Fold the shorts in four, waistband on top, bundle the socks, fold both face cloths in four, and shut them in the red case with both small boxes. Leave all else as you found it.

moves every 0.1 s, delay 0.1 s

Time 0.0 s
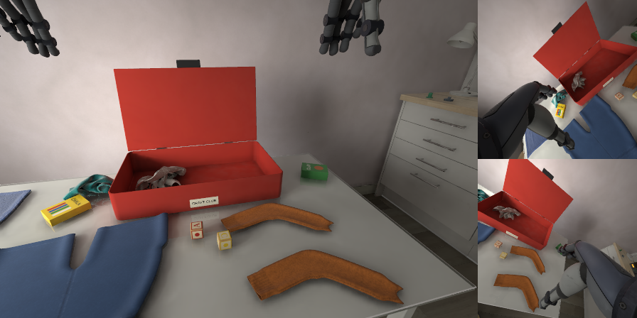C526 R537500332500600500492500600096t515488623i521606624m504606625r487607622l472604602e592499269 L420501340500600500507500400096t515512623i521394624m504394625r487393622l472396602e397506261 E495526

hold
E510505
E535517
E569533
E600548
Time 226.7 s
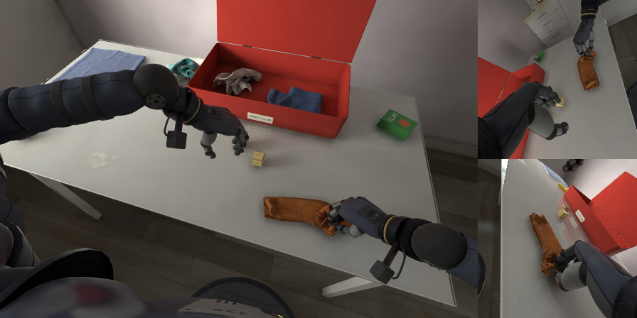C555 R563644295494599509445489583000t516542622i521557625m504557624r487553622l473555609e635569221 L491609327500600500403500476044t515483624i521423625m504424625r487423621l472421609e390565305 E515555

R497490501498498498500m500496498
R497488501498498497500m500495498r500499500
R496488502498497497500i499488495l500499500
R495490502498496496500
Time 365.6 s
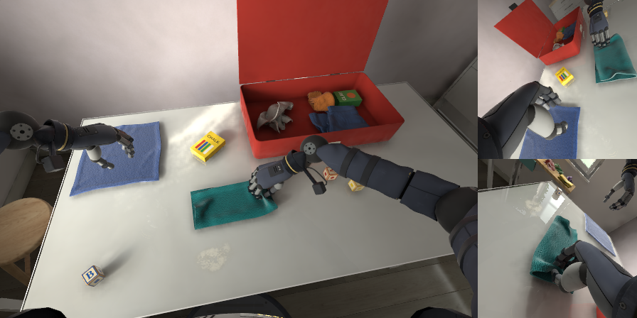C554 R520662329491600498402491481006t517542620i520560623m504565623r488564622l473567609e601595285 L419624336505600505428507431040t515481624i521426626m504426625r487425622l472424609e364562249 E500554

R498502499t500508498i500492498m500496500r500496500l500496500
R498503499
R498503499t500510497i500492498m500496500r500497500l500497500
R498502499t500510496i500491497l500497500
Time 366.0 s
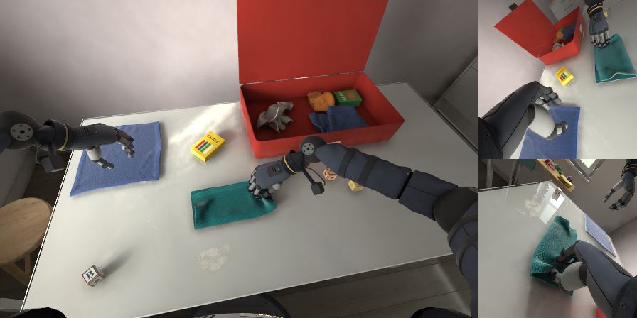C554 R519662329491600499402491481002t517543621i521559624m504561623r488560622l473562609e601595286 L419624336505600505428507431040t515481624i521426626m504426625r487425622l472424609e364562249 E500554

Rt500510496i500490497m500497499r500498500
R498503499t500511496i499489497m500497499r500498500l500498500
hold
Rm500497500l500498500
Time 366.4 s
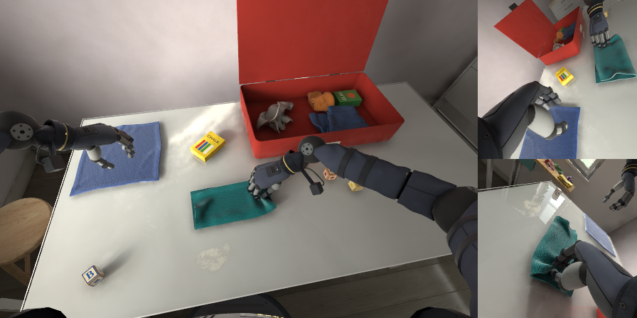C554 R518662329491600498402491481001t517543621i521559624m504559623r488557622l473559609e600595286 L419624336505600505428507431040t515481624i521426626m504426625r487425622l472424609e364562249 E500554

Rt500513495i500489496m500497500r500499500
R500502500l500498500
Ri500488496m500497499r500498500
Rm500496499
Rt500513495l500499500
Rt500514494i499487496
Rr500499500
R500500500t500512495i499489496m500497499r499500500
R501500500t499502499i500496498m500502500r499505500l499505501
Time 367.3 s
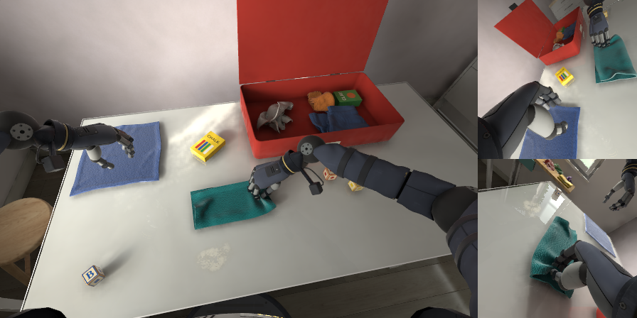C554 R518661329491600498402491481000t517543622i521558625m504556624r488554622l473556609e600595286 L419624336505600505428507431040t515481624i521426626m504426625r487425622l472424609e364562250 E500554

R502500500t498489502i500505500m500508501r500512500l499508501
R503498500t498476502i500516500m500518501r501516500l500519500
R504496501500499501500t498473502i500520500m500519501r500518500l500515500
R505494501499499502500t499483501i500519499m500518500r500511500l500511500
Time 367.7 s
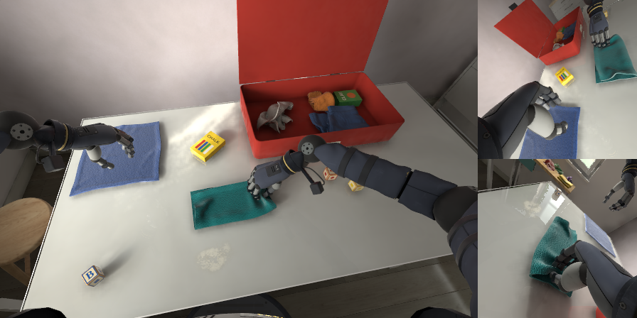C554 R518661329492600498402491481017t515532624i521564625m504564625r488564622l472565610e601594285 L419624336505600505428507431040t515481624i521426626m504426625r487425622l472424609e364562249 E500554

R506495501499500503500t500494500i500506499m500506500r500507500l500507500
R506496501499500504500i500499500m500499500
R506498500499500504500t500501500i500496501
R505499500500500503500t500501500
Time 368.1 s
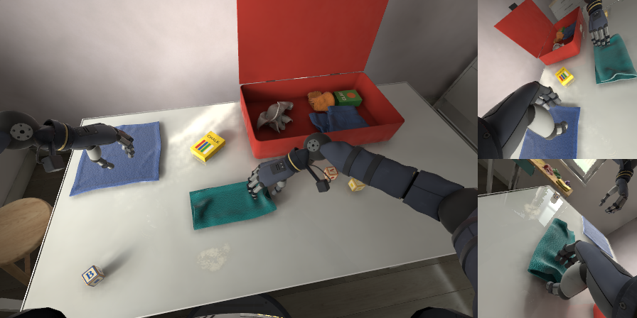C554 R521659329487599497403487480047t515516624i521579625m504579625r488576622l472578610e602594284 L419624336505600505428507431040t515481624i521426626m504426625r487425622l472424609e364562249 E500554

R503500500500500502500
R502501500
R501501500499500501500
hold
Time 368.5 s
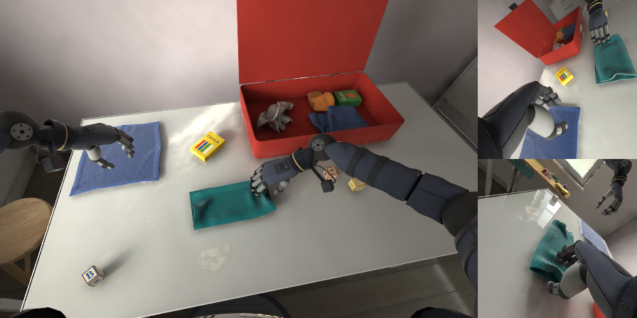C554 R522659329484599497403484480044t515517624i521576626m504576625r488577622l472579610e603595283 L419624336505600505428507431040t515481624i521426626m504426625r487425622l472424609e363562249 E500554

hold
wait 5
R500501500
R500502500
R500504500
